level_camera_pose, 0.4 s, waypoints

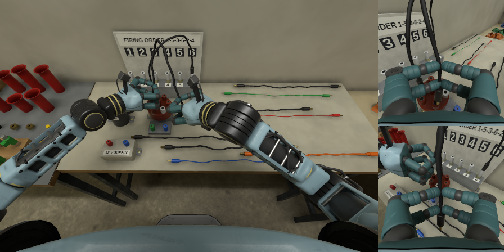R -27 375 323, -54 51 67, 78 0 63, 1, tips 19 -8 109, 19 9 109, -19 9 109, -19 -8 109. L -105 393 404, 69 24 68, 70 0 -72, 1, tips 19 8 109, 19 -9 109, -19 -6 108, -19 7 108. Base. Head 0 57. Camera 572, 0 84 54, 100 0 0
R493594331446551567578500563001t500500500i500500500m500500500r500500500 L474598351569524568570500428001t500500500i500500500m500500500r500500500 B500500500 E500500

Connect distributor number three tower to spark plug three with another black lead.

R469590340458522588590500543000t500510492i500485488m500485488r500514488 L453594379573510567568500426000t500491493i500515488m500512489r500487489 E499500
